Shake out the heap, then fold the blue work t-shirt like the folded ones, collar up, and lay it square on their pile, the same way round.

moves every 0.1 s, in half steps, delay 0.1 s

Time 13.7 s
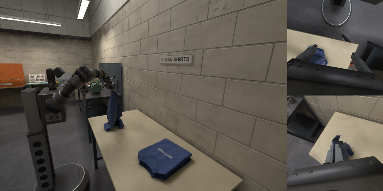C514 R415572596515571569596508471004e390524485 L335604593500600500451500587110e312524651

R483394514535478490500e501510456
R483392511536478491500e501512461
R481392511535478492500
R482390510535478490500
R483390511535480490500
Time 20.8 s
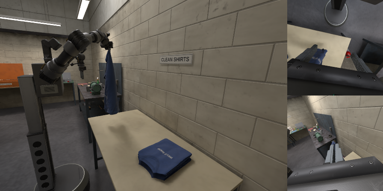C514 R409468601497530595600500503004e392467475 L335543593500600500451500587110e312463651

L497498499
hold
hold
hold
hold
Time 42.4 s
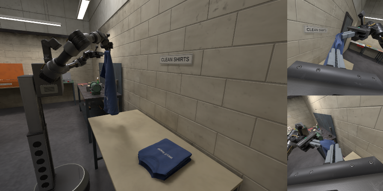C514 R409470601497530595600500503004e393468475 L392475617586501449449500414004e290498693

R503512501 L514428504507508508500e506440474
R500514504 L516428505505508509500
R498514505 L517430507505508509500
R498514505 L517434507504508507500
R501510502 L512456505
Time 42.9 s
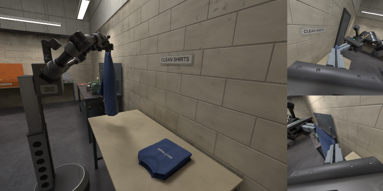C514 R409473602497530595600500503004e394470475 L396459618581509442442500418004e293485686

hold
L498494501
R500502500
hold
hold
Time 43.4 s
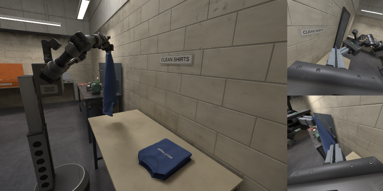C514 R409474603497529596600501503004e394470476 L397456618581510442442500419004e294483684

hold
L500498500
hold
R499502498499500498540
R497502499499500498540
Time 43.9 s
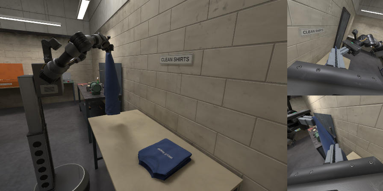C514 R409474603497529596600500503006e394470476 L397457618581510442442500419004e294483684

R497500499500500500540
R498498501500500500540
R500498500
hold
hold
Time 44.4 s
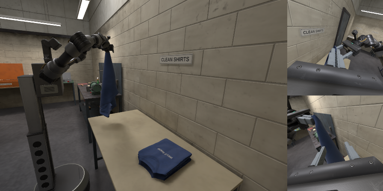C514 R409474603497530595600500503060e394470476 L397456618581510442442500419004e294483685

hold
R499496489500500500521
R503490455
R507484421500500500526
R510486398
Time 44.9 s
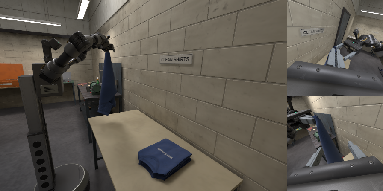C514 R410473596497530595600500503095e393471469 L397457619581510442442500419004e294483685

R511498396
R513524406e486534421
R511548421
R510568435
R510578444
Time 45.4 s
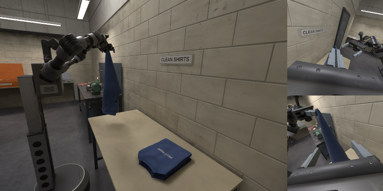C514 R413480574497529596600500503100e391481450 L397456618581510442442500419004e294483685

R509586450
R508588452
R504592457e494554455
R499594464500500500500
R494594476503500501500
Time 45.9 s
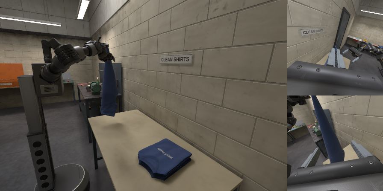C514 R414501563497529596600500503100e390495438 L397456618581510442442500419004e294483685

R491598487504498500500
R489596492507496501500
R488598495510496501500
R488596495512496500500e502548487
R488598495512496500500
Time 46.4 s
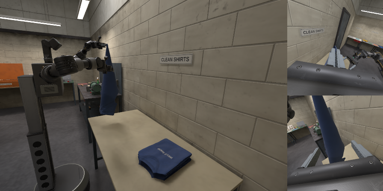C514 R412525561495523597600500505100e390509433 L397456618581510442442500419004e294483685

R489596497512496500500
R488598500512496500500
R489596504512496500500
R489598504510496501500e516556512
R489598506510498501500e518558515
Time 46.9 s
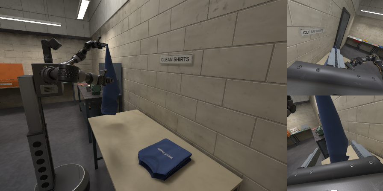C514 R409549561492514599600500508100e393520434 L397456618581510442442500419004e294483684

R491586505509498500500
R494550501
R496520500
hold
hold
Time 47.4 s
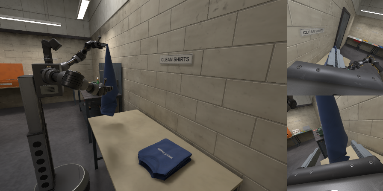C514 R408560561491510599600499509100e395527437 L397456618581510442442500419004e294484684

hold
R500500500
hold
hold
hold
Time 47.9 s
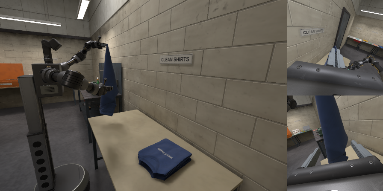C514 R408560561491510599600499509100e395527437 L397456618581510442442500419004e294484684

hold
hold
hold
hold
hold
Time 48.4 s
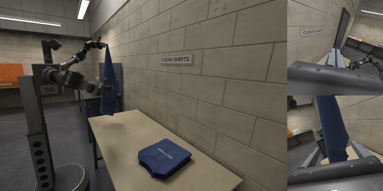C514 R408560561491510599600499509100e395527437 L397456618581510442442500419004e294484684

hold
hold
hold
hold
hold
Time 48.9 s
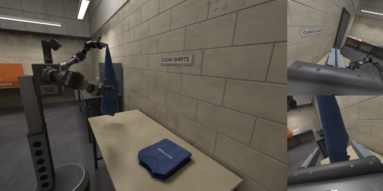C514 R408560561491510599600499509100e395527437 L397456618581510442442500419004e294484684

hold
hold
hold
hold
hold
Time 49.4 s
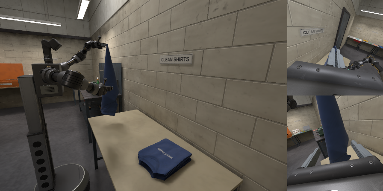C514 R408560561491510599600499509100e395527437 L397456618581510442442500419004e294484684

hold
hold
hold
hold
hold
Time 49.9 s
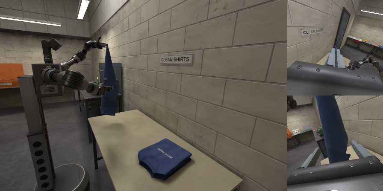C514 R408560561491510599600499509100e395527437 L397456618581510442442500419004e294484684

hold
hold
hold
hold
hold
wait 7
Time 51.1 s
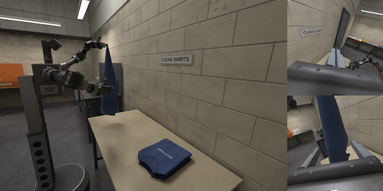C514 R408560561491510599600499509100e395527437 L397456618581510442442500419004e294484684

hold
hold
hold
hold
hold
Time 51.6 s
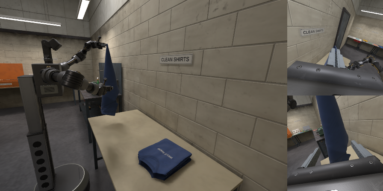C514 R408560561491510599600499509100e395527437 L397456618581510442442500419004e294484684

hold
hold
hold
hold
hold
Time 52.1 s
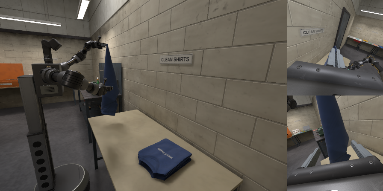C514 R408560561491510599600499509100e395527437 L397456618581510442442500419004e294484684

hold
hold
hold
hold
hold
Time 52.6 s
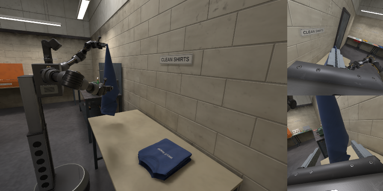C514 R408560561491510599600499509100e395527437 L397456618581510442442500419004e294484684

hold
hold
hold
hold
hold
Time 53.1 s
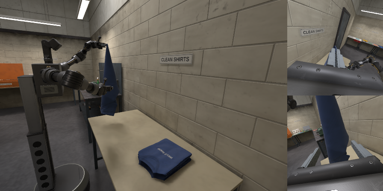C514 R408560561491510599600499509100e395527437 L397456618581510442442500419004e294484684

hold
hold
hold
hold
hold
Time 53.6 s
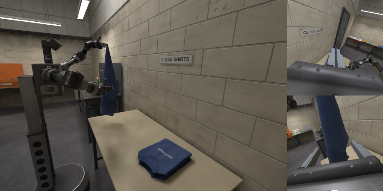C514 R408560561491510599600499509100e395527437 L397456618581510442442500419004e294484684

hold
hold
hold
hold
hold
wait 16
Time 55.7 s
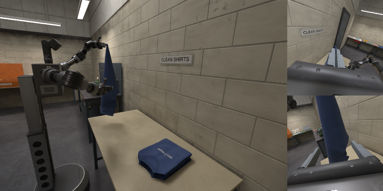C514 R408560561491510599600499509100e395527437 L397456618581510442442500419004e294484684

hold
hold
hold
hold
hold
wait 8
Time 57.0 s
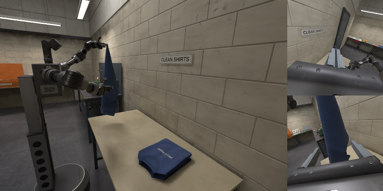C514 R408560561491510599600499509100e395527437 L397456618581510442442500419004e294484684

hold
hold
hold
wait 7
R503508494501498511500 L498502496507504501500
R506516485505496522497 L497502495513508502500
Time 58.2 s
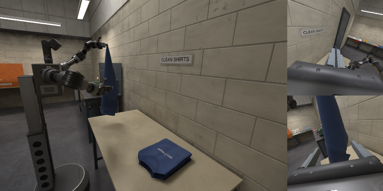C514 R408560561491510599600500509100e395527437 L397456618581510442442500419004e294483684

R510520481506496528500 L498504492515508503500
R510520481506496528500 L497506490518508504500
R509520484505496527500 L497506490518510504500
R507522484505496527496 L495504491518510504500
R508520486506498528500 L496504493515510503500
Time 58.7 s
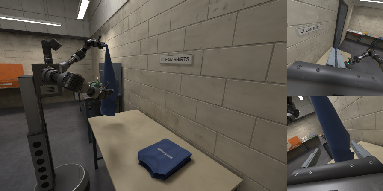C514 R410565557486502599597522514093e396532437 L397458616576521438435510424004e295478681

R508520486506498528500 L493504492515510503500
R507520487506496528500 L496506493517508502500
R507522487505496527497 L495506491517508502500
R508520489505496527500 L497506490518510504500
R508520489506496528500 L495506491518510504500
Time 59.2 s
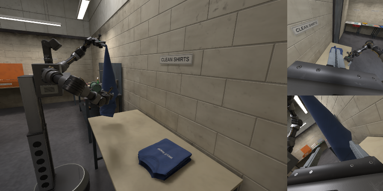C514 R412570554483494598588543518090e396537439 L396459614570531436430518431004e296473676

R509520491506496528500 L495506491518510504500
R509522491506498528497 L495508491515510503500
R507520492506498528500 L495506491515510503500
R505520493506496528500 L496508493517510502500
R506520494506496528500 L495506491518508504500
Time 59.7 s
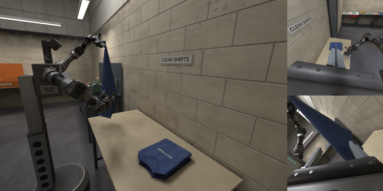C514 R414575552483484597575562523087e397544442 L395461612564543436423525441004e297467670

R506522494505496527496 L495508491518508504500
R506522494505498527500 L497506490518510504500
R504520495508498527500 L496508493517510502500
R504520498508496527500 L495508491517510502500
R506522499506496528497 L495508491515510503500
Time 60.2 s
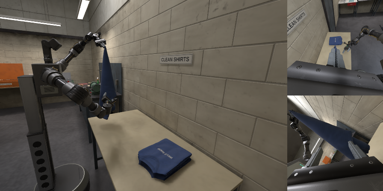C514 R416581550485475596558576529083e397554445 L394463610558553438418531451004e297461663

R505522502506496528500 L495506491517510502500
R504522500505496527500 L496506493517510502500
R503520501505492527500 L495506491517514498500
R500518500504490523500 L495506491515516494500
R499512503501492515500 L497504495511514494500
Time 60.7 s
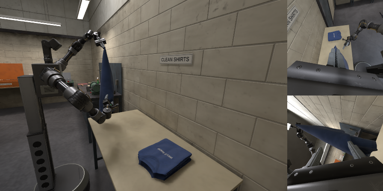C514 R417586550486467594537586535080e396563450 L393465608551562441414537465004e298456656

hold
hold
hold
R499500498
hold
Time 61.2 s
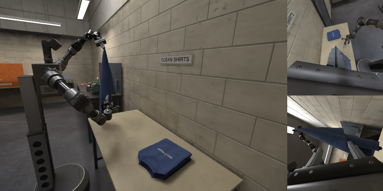C514 R417587551486467593533587536080e396564450 L393466608550563440413540470004e299456655

R500506500502496508500 L498500496504506498500
R501512502504492516497 L497504495511514494500
R502518504505488522500 L498506492516520491500
R502520504504486523500 L497506490518522490500
R500520504504486523500e490540531 L496506489518522490500
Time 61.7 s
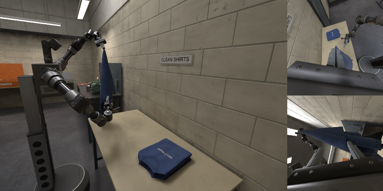C514 R417589551484463591521589540077e394571454 L393467607546566441413545481004e299454652

R500520504504488523500 L497506490515522490500
R501520506505488525500 L495508491515522490500
R501522506505486525500 L496508493516522491500
R502520508505486525500 L495506491518522490500
R502520508505486525497 L497506490518522490500
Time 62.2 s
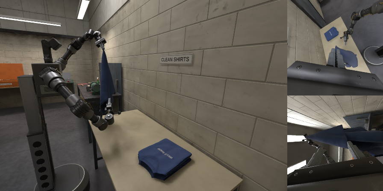C514 R418595552482456588498590544077e389582461 L392468605541570442415553504004e300452648

R502520508505486525500 L498508488516522491500
R502520508504486523500 L496508489516522491500
R500520509504488523500 L497508490515522490500
R501520511504488523500 L496510493517522489500
R501520511505488525500 L496510493517522489500
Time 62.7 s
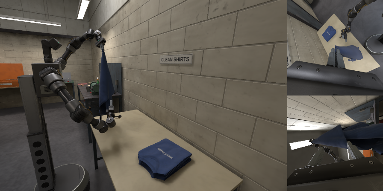C514 R418600554481450584474585545074e382594470 L392471602536575445423557527004e300450644

R502520512505486525500 L497508490518520490500
R501520511505486525500 L499508489516520491500
R501520511504486523497 L499508489516522491500
R502520512504486523500 L497510490516522491500
R501522515504488523500 L497510490518522490500
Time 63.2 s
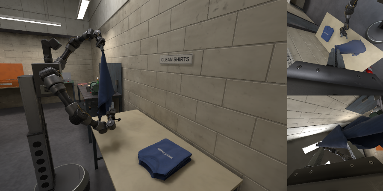C514 R419605557483443580452576544071e375602480 L391473600533580449434558548004e300448639

R500520516505488525500 L497510490518522490500
R501520515505486525500 L497508490515522490500
R501520515504486523500 L497508490515522490500
R501522518504486523500 L500510491516522491500
R501516513502490517500 L499508494512516493500
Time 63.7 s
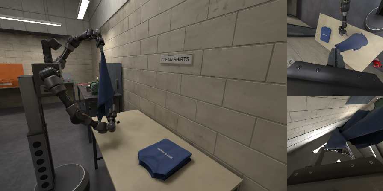C514 R419610560486437576433563540071e372606489 L391476597531584454450555567004e300446635

L500502496507508496500
R501500502499500503500 L499498498
hold
hold
hold
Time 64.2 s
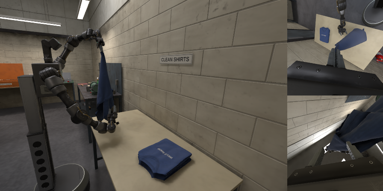C514 R419611562487435575428558538071e371607491 L391476597530585457455553572004e300446633

hold
hold
L498500501
hold
L498498501
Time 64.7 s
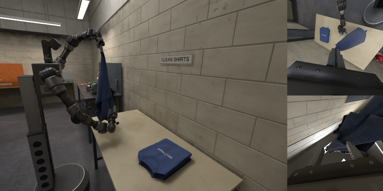C514 R419611562487435575428558538071e371607491 L391476597530585456455553572004e300446633

hold
hold
hold
hold
hold
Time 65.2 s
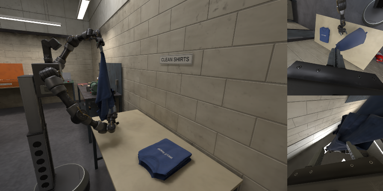C514 R419611562487435575428558538071e371607491 L391476597530585456455553572004e300446633

hold
hold
hold
hold
hold
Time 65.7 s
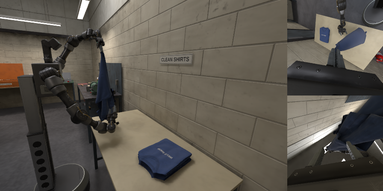C514 R419611562487435575428558538071e371607491 L391476597530585456455553572004e300446633

hold
hold
hold
hold
hold
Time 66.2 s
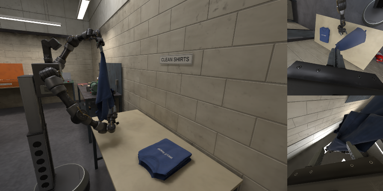C514 R419611562487435575428558538071e371607491 L391476597530585456455553572004e300446633

hold
hold
hold
hold
hold
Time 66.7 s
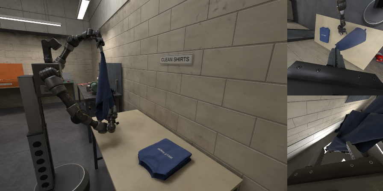C514 R419611562487435575428558538071e371607491 L391476597530585456455553572004e300446633

hold
hold
hold
hold
hold
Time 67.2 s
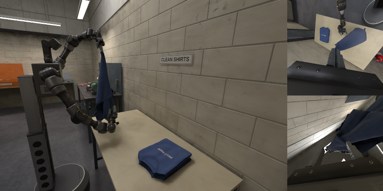C514 R419611562487435575428558538071e371607491 L391476597530585456455553572004e300446633

hold
hold
hold
hold
hold
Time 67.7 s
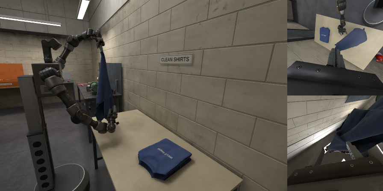C514 R419611562487435575428558538071e371607491 L391476597530585456455553572004e300446633

hold
hold
hold
hold
hold
hold
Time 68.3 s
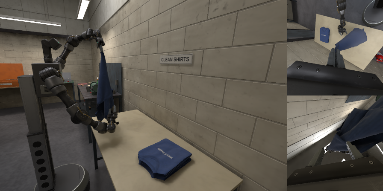C514 R419611562487435575428558538071e371607491 L391476597530585456455553572004e300446633

hold
hold
hold
hold
hold
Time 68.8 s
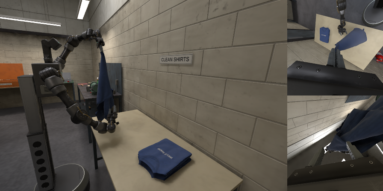C514 R419611562487435575428558538071e371607491 L391476597530585456455553572004e300446633

hold
hold
hold
hold
hold
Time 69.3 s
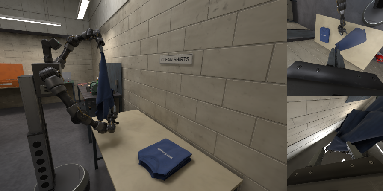C514 R419611562487435575428558538071e371607491 L391476597530585456455553572004e300446633

hold
hold
hold
hold
hold
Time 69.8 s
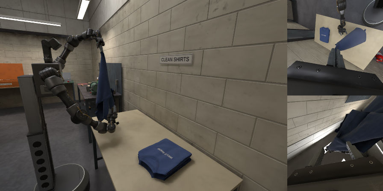C514 R419611562487435575428558538071e371607491 L391476597530585456455553572004e300446633

hold
hold
hold
hold
hold
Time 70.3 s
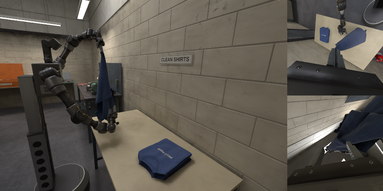C514 R419611562487435575428558538071e371607491 L391476597530585456455553572004e300446633

hold
hold
hold
hold
hold
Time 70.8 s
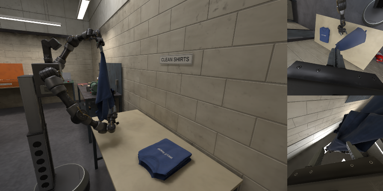C514 R419611562487435575428558538071e371607491 L391476597530585456455553572004e300446633

hold
hold
hold
hold
hold
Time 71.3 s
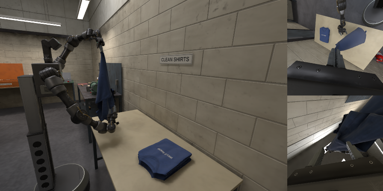C514 R419611562487435575428558538071e371607491 L391476597530585456455553572004e300446633

hold
hold
R493488516499488507493
R488476532498478517487
R485468543497472524500
R485470543497472524481
